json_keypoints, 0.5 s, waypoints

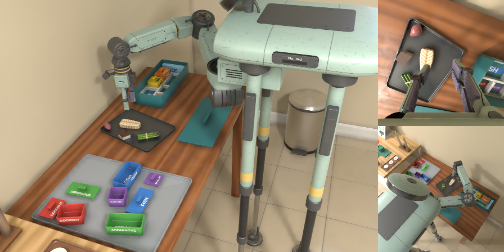R 657 -19 96, 0 -1 -100, 28 -96 1, 51. Base. Camera -110 1132 961, 32 -74 -60, -93 -36 -5
{"arm": {"points": [657.0, -17.9, 215.6, 647.4, 15.4, 95.4, 666.9, -52.6, 95.8]}, "base": [0.0, 0.0, 0.000]}

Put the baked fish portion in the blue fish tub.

{"arm": {"points": [654.7, 26.9, 186.3, 652.0, 62.2, 66.3, 658.0, -8.4, 66.3]}, "base": [0.0, 0.1, 0.000]}
